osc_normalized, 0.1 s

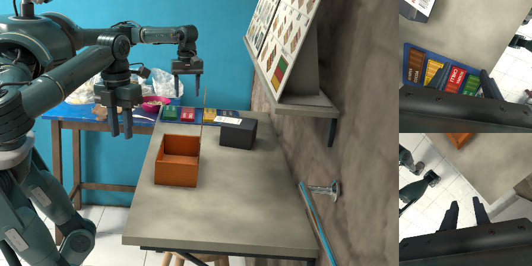R 323 -313 184, 11 -2 -99, 82 -56 10, 30. L 507 248 132, 6 -1 -100, -100 -7 -6, 60. Base. Camera 413 -1416 603, 8 93 -35, 100 -6 7

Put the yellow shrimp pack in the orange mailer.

[0.000, 0.000, 0.000, 0.000, 0.000, 0.000, 0.45, 0.100, 0.101, -0.015, 0.004, 0.011, -0.046, -0.09, 0.000, 0.000, 0.000]
